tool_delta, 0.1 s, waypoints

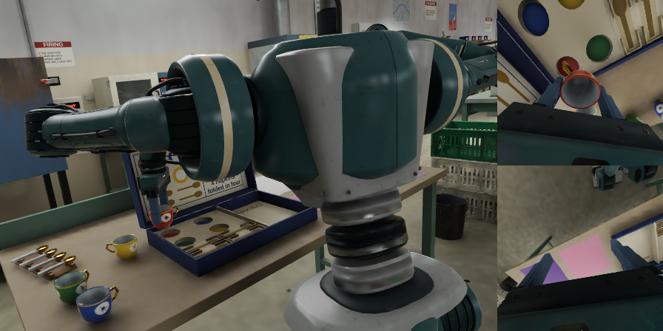R 347 141 1007, 0 100 0, -90 0 -43, 110. L -274 343 931, -1 100 0, -7 0 -100, 63. Base. Camera 449, -2 24 97, 100 10 0

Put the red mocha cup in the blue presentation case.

R500500500 L505470506500500499492 B500500500
